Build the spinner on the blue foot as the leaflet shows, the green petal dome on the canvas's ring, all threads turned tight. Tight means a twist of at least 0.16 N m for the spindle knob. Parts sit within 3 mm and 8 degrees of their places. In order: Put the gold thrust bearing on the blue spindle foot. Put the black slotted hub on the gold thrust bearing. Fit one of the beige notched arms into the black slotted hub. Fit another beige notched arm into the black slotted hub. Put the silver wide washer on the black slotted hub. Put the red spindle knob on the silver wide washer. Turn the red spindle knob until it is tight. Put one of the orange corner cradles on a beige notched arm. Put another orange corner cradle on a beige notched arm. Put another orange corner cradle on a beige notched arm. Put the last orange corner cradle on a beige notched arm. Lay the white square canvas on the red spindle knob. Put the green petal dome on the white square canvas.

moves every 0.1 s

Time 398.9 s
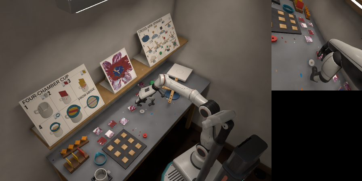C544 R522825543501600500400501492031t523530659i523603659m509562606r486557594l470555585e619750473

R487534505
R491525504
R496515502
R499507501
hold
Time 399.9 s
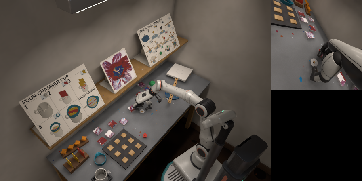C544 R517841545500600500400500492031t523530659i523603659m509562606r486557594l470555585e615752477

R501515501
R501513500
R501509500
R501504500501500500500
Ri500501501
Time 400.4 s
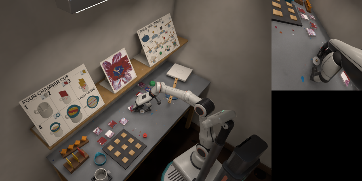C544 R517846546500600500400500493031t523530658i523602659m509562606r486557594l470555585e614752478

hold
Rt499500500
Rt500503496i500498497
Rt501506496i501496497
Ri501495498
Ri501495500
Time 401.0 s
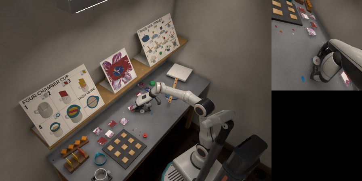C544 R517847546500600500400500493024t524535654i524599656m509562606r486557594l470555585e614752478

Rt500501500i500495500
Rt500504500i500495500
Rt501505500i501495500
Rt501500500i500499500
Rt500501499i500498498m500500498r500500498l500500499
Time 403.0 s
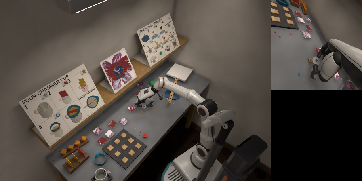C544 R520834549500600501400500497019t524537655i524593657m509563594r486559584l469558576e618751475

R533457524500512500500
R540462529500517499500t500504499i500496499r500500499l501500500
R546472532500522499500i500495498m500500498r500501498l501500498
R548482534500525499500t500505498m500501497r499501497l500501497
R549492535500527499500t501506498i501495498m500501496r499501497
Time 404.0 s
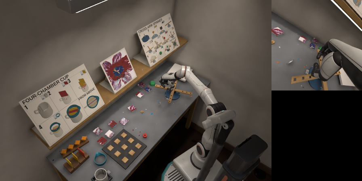C544 R567814584499600499431500572010t524544653i525587654m509564590r486561580l469559573e629748467

R545516532501519498500t500502502i500498502
R525511518502509498500t500504501i500497501l501498509
Rt500506500i500495500
Rt500505500i501495500
R500499499500500500500i501495500
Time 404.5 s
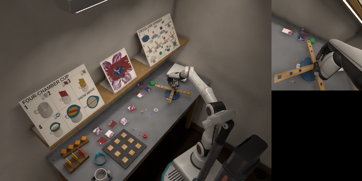C544 R582820595500600500448500586002t525549655i525583657m509561605r486557594l470555584e629748470

Rt500503500i501495500
Rt500503500i500495500
Rt500504500i500495500
R500500499t500498500i499506500
R497500495t500491500i498513500
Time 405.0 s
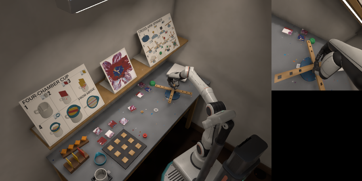C544 R582820595500600500448500586000t524553655i526577657m509562605r486557594l470555584e629749470

R493500490t500485501i498517500
R486500482500499500500t499484501i498518500
R480501473t498488501i498514501
R472502464501498500500t499492501
R466504456500498500500
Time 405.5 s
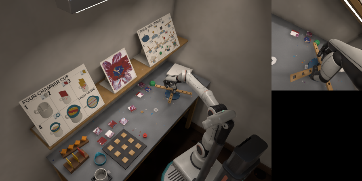C544 R573821584500600500447500585028t523533656i523602658m509562606r486557594l470555584e631748461

R462510452500498500500
R462516451500498500500
R463523453499498500500
R467527458499498501500
R474527467499498501500
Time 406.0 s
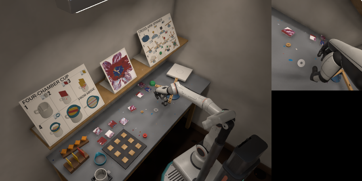C544 R553831558501600501444500583030t523531657i523602658m509562606r486557594l470555584e636748451

R482523476
R490516487
R495510493
hold
R500501499
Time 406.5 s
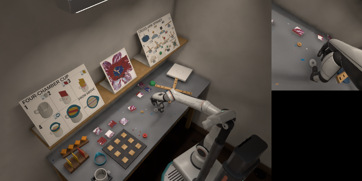C544 R547839551500600500444500583030t523531657i523602658m509562606r486557594l470555584e636748451

hold
hold
R501504500
R501508500
R501513500
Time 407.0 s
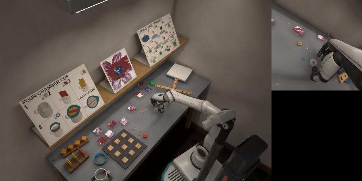C544 R548841551500600500444500583030t523531657i523602658m509562606r486557594l470555584e636748452

R500515501
R501515500
R501510500
R501504500
R501502500i500500501
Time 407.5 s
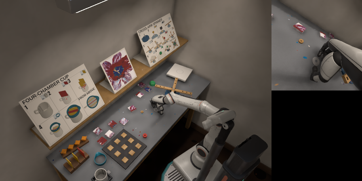C544 R548847551500600500444500583029t523531656i523602657m509562606r486557594l470555584e635747453

hold
hold
Rt501505498i501496499
hold
hold
Rt500503500i500495500
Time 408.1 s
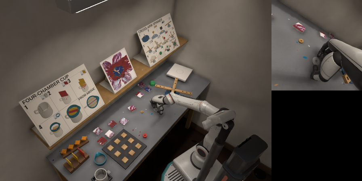C544 R548847551500600500444500583023t524535655i524598656m509562606r486557594l470555584e635747453

Rt500505500i500495500
Ri500495500
Ri500495500
Rt500499500i500499500
Rt500499499i500499499m500500499r500501499l500500499
Rt500502499i500498499m500500495r500500496l501500496
Rt500502499r500500496
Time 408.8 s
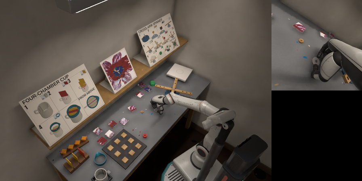C544 R548847551500600500444500583017t524539654i524592656m509562605r486557593l470555584e635747454

Rt501503499i501496499m500500495r500500496l501501496
Rm500500495r500500496l501501496
Rr500501496
Rt500504499i500497500m500500496r500501496l500501497
Rm500500496r500501496l500501497
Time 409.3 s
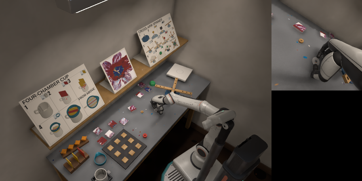C544 R548847551500600500444500583017t524538654i525592656m509562596r486557585l470557577e635747453

Rm500501496r500501497
R500498500r500502498l500501498
R500495500
R500492500t500504499i501496499r499502499
R501490500
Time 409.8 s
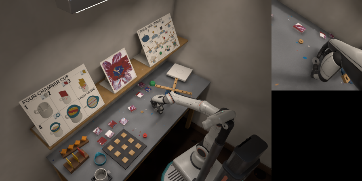C544 R547846551500600500444500583017t524539655i524592657m509563592r486560582l469558574e635747453

R501490500
R501490500
R500490500
R500490500
R500491500
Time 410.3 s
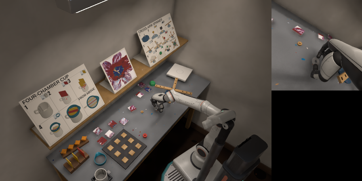C544 R548841551500600500444500583017t524539655i525592657m509563592r485560582l469558574e636748452

R501493500
R501496500
hold
hold
hold
hold
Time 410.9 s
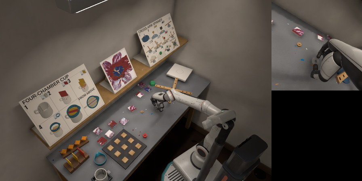C544 R548839551500600500444500583017t524539655i525592657m509563592r485560582l469558574e636748451

R503494503
R507488508
R514478516
R522470523500501500500
R531467529501502500500
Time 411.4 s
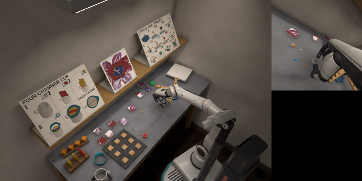C544 R553830558500600500444500583017t524539655i525592657m509563592r485560582l469558574e636748451

R536471531501503500500
R540480531501503500500
R542490530501503499500
R541497528502503499500
R539499527502504499500
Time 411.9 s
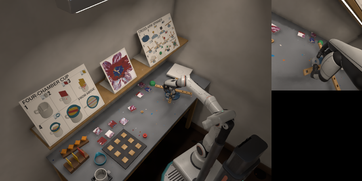C544 R574821575499600502448498585017t524539655i525592657m509563592r485560582l469558574e634747452

R537500527502504499500
R534501531502503499500
R523503538502503499500
R512504542501503499500t499504499i500495498
R503503535
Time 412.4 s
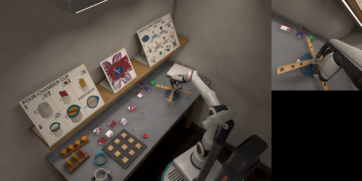C544 R588822591500600504453496588017t524539655i525592657m509563592r485560582l469558574e631748464

R497502522
R497500509
R498499502
Ri501496498
Rt500503499i500497498m500500501r500500501l501500501
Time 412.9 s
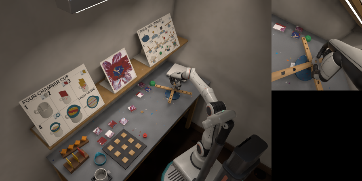C544 R588822600500600504454497589017t524539655i524591657m509563592r485560582l469558574e630749470

R500500499501500500500m500500503r500499502l501499502
Rr500499503l501499503
R500501499m500500503
R500503499
R500505499499500500500
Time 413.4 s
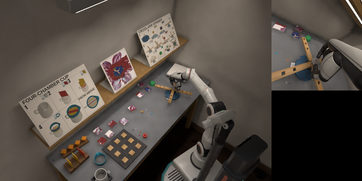C544 R588823600500600505454496588017t524539655i524591656m509563596r486559585l470557577e630748470

R500506499498500500500
R500506500
R500506500
R500506499
R500506499
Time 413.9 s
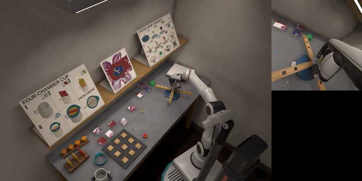C544 R587827600501600503454498589017t524539655i524591656m509563596r486559585l470557577e629749471

R500505499
R501504500
R501503499
hold
hold
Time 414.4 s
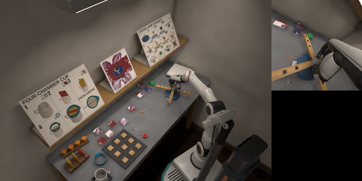C544 R588830600501600503454498589017t524539655i524591656m509563596r486559585l470557577e629749471

R500499500
hold
Rt500501500i500499500
Rt500501500i500499500
Rt500499500i500501500
Rt500498500i500502500
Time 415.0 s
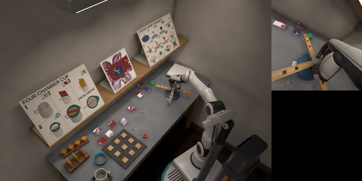C544 R587830600501600503454497589017t524538655i524592656m509563596r486559585l470557577e629749471

Rt500497500i500503500
Rt499493500i499508500m500499504r500500503l500499502
Rt499494502i498509502m500499507r500497505l500499505
Rm500500507r500497505l501499506
Rt500499501r500499504l501499504
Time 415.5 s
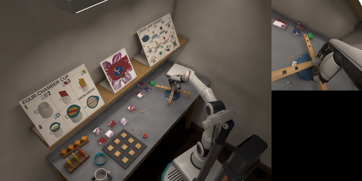C544 R587830600501600503454497589030t522531657i523602658m509562603r486556591l470556583e629749471

Rm500500502r500500503
Rr500501502l500500501
Rm500500501r500501502l500500501
R500498499
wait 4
R501498500
